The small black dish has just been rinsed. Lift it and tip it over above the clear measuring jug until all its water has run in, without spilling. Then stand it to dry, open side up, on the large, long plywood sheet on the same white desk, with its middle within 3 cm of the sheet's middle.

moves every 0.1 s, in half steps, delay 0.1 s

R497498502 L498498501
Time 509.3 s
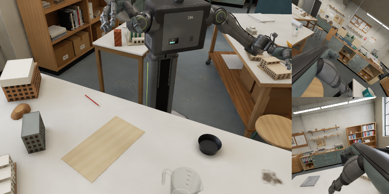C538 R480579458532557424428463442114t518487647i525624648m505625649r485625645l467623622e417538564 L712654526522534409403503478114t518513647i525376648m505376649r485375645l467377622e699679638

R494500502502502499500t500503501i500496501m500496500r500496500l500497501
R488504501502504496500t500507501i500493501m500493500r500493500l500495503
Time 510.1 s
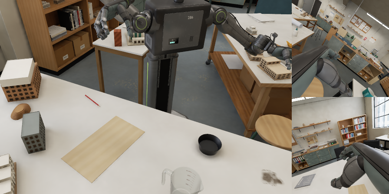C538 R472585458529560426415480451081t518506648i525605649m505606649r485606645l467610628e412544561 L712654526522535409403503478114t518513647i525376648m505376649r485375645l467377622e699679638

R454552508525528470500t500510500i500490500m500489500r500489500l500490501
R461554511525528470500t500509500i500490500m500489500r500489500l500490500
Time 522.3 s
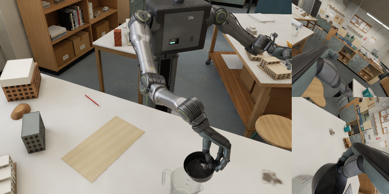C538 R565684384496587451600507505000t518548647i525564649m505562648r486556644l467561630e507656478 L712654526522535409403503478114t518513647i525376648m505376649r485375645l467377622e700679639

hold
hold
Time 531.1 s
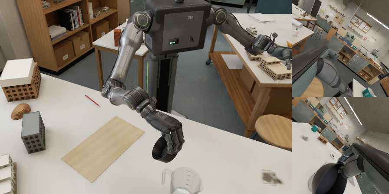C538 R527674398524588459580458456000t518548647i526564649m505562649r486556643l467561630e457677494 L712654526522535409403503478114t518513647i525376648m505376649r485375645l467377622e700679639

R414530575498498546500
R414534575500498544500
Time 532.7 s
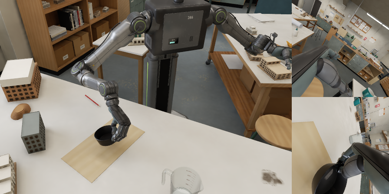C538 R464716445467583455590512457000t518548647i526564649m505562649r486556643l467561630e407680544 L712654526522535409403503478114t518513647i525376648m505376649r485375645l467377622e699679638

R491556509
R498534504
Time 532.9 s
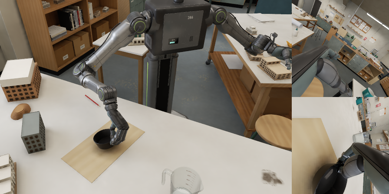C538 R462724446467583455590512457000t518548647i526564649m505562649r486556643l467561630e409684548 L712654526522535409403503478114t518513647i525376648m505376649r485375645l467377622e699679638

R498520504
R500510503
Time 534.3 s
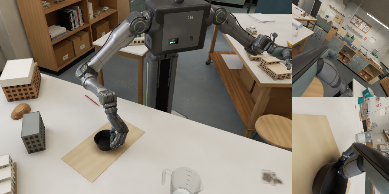C538 R461729447467583455590512457001t519546648i526565649m505564650r486560644l467562630e411687550 L712654526522535409403503478114t518513647i525376648m505376649r485375645l467377622e699679638

R502492503t500495500i500505500m500505500r500505500l500505500
R502488503t499490500i499509500m500509500r499512500l500507500
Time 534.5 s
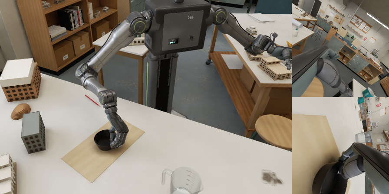C538 R461728447467583455590512457002t519545648i526566649m505564649r486561644l467563630e411687550 L712654526522535409403503478114t518513647i525376648m505376649r485375645l467377622e699679638

R505476506t499489500i499510500m500511500r499516501l500511500
R505462511t500489500i499510500m500512500r500510500l501511500
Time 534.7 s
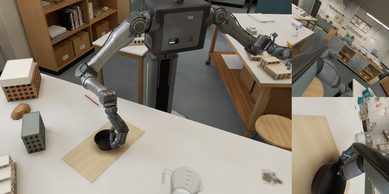C538 R462728447467583455590512457011t518541648i526570649m505569649r486566644l467567630e410687550 L712654526522535409403503478114t518513647i525376648m505376649r485375645l467377622e699679638

R509444516t500490500i500510500m500511500r500510500l499515500
R511428519t500490500i500511500m500511499r500511500l500514500
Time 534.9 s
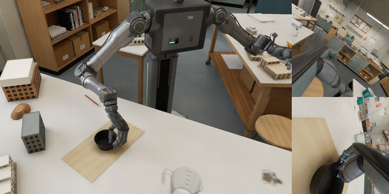C538 R462725447467583455590512457025t518533648i525577649m505577649r485576645l467575630e409685549 L712654526522535409403503478114t518513647i525376648m505376649r485375645l467377622e699679638

R514416522t500489500i500511500m500511500r500514500l500513500
R515410524t500489500i500511500m500511500r500512500l501512500
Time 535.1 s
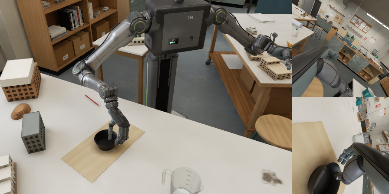C538 R463719449467583455590512457038t518527648i525584649m505584649r485582645l467585630e407681548 L712654526522535409403503478114t518513647i525376648m505376649r485375645l467377622e699679638

R515414524t500489500i500510500m500511500r500512500l501512500
R512420521t500489500i500510500m500510500r500512500l501509500
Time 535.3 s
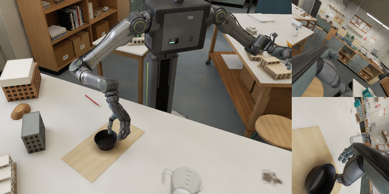C538 R464711451467583455590512457053t518520648i525591649m505591649r485591645l467593630e403675546 L712654526522535409403503478114t518513647i525376648m505376649r485375645l467377622e699679638

R510434517t500489500i500510500m500510500r500511500l500510499
R508452511t500493500
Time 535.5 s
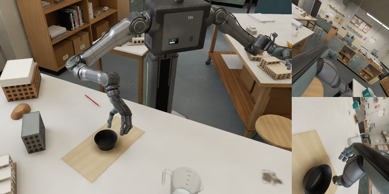C538 R466704453467583455590512457067t518513648i525598649m505598649r485598645l468601630e400669544 L712654526522535409403503478114t518513647i525376648m505376649r485375645l467377622e699679638

R506472508
R502486506
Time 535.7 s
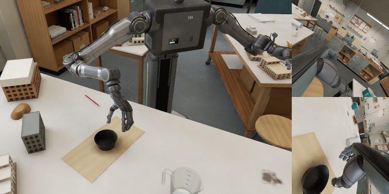C538 R467699454467583455590512457078t518507648i525604649m505604649r485604645l467607630e398665542 L712654526522535409403503478114t518513647i525376648m505376649r485375645l467377622e699679638

hold
hold
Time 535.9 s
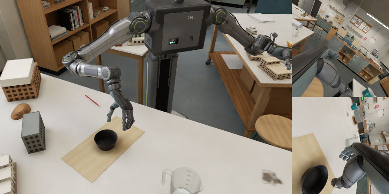C538 R467698454467583455590512457080t518507648i525604649m505605649r485605645l467607629e398664541 L712654526522535409403503478114t518513647i525376648m505376649r485375645l467377622e699679638

hold
hold
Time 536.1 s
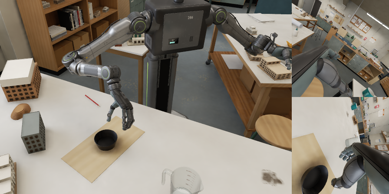C538 R467698454467583455590512457080t518507648i525604649m505605649r485605645l467607629e398663541 L712654526522535409403503478114t518513647i525376648m505376649r485375645l467377622e699679638

hold
R499500498
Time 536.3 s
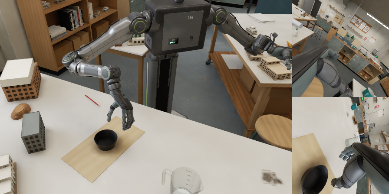C538 R467698454467583455590512457080t518507648i525604649m505605649r485605645l467607629e398663541 L712654526522535409403503478114t518513647i525376648m505376649r485375645l467377622e699679638

hold
hold
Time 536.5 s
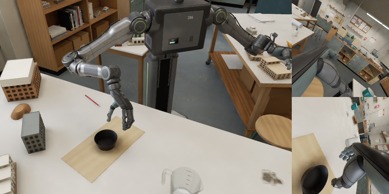C538 R467698454467583455590512457080t518507648i525604649m505605649r485605645l467607629e398663541 L712654526522535409403503478114t518513647i525376648m505376649r485375645l467377622e699679638

hold
hold
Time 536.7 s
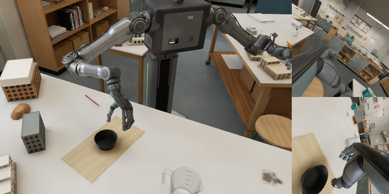C538 R467698454467583455590512457080t518507648i525604649m505605649r485605645l467607629e398664541 L712654526522535409403503478114t518513647i525376648m505376649r485375645l467377622e699679638

hold
hold
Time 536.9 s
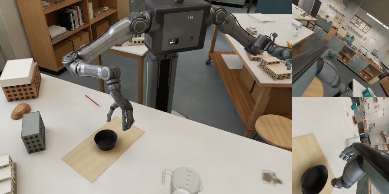C538 R467698454467583455590512457080t518507648i525604649m505605649r485605645l467607629e398664541 L712654526522535409403503478114t518513647i525376648m505376649r485375645l467377622e699679638

hold
hold
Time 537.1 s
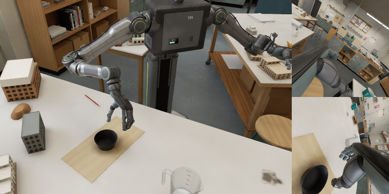C538 R467698454467583455590512457080t518507648i525604649m505605649r485605645l467607629e398664541 L712654526522535409403503478114t518513647i525376648m505376649r485375645l467377622e699679638

hold
hold
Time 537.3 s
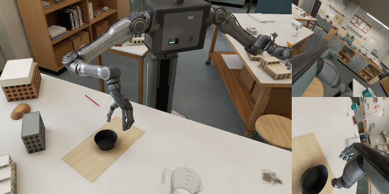C538 R467698454467583455590512457080t518507648i525604649m505605649r485605645l467607629e398664541 L712654526522535409403503478114t518513647i525376648m505376649r485375645l467377622e699679638

hold
hold
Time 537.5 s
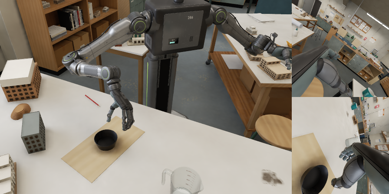C538 R467698454467583455590512457080t518507648i525604649m505605649r485605645l467607629e398664541 L712654526522535409403503478114t518513647i525376648m505376649r485375645l467377622e699679638

hold
hold
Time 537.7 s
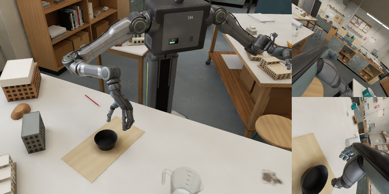C538 R467698454467583455590512457080t518507648i525604649m505605649r485605645l467607629e398664541 L712654526522535409403503478114t518513647i525376648m505376649r485375645l467377622e699679638

hold
hold
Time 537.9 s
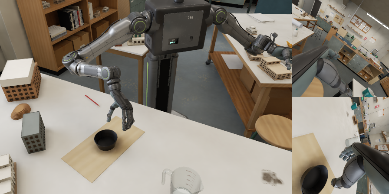C538 R467698454467583455590512457080t518507648i525604649m505605649r485605645l467607629e398664541 L712654526522535409403503478114t518513647i525376648m505376649r485375645l467377622e699679638

done
